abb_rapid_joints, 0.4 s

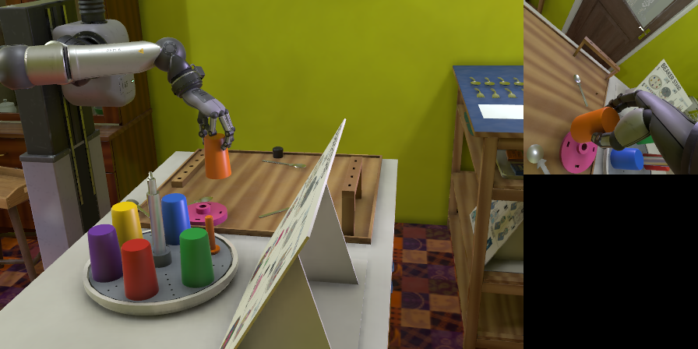R joints 153 81 31 116 -112 -68 58, 481 -337 961, 0 0 -100, 93 -37 0, 41, tips 13 12 105, 20 66 105, 5 66 105, -9 36 47. Torso joints 724. Base. Camera 863 -1429 1336, -24 90 -37, 97 24 -4
MoveAbsJ [152.7,81.1,30.9,115.7,-112.2,-67.7,58.3], vmax, fine, tool0;
g_MoveTo 41.0;
Set_thumb [12.7,12.4,104.6];
Set_index [20.4,65.6,105.1];
Set_middle [4.7,66.4,105.4];
Set_ring [-8.7,35.8,47.5];
Set_torso [723.7];
Set_base [0.0,0.0,0.0];

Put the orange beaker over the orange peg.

MoveAbsJ [152.5,80.1,31.3,93.6,-102.7,-62.2,37.6], vmax, fine, tool0;
g_MoveTo 26.4;
Set_thumb [13.8,24.5,103.4];
Set_index [19.9,59.7,104.6];
Set_middle [4.8,60.1,104.2];
Set_ring [-8.7,35.5,48.2];
